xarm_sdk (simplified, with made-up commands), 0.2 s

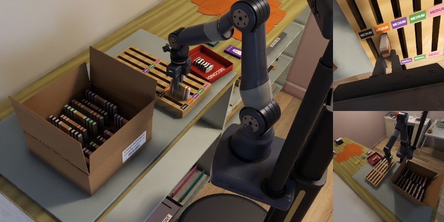R 409 -135 104, -6 1 -100, -24 -97 1, 14. Base. Camera 66 1012 1121, 23 -68 -70, -93 -37 6
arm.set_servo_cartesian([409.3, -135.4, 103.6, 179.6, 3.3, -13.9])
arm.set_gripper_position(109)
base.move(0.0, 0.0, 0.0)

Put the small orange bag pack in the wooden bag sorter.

arm.set_servo_cartesian([411.9, -136.4, 87.0, 179.6, 6.0, -13.9])
arm.set_gripper_position(73)
base.move(-0.1, 0.0, 0.0)
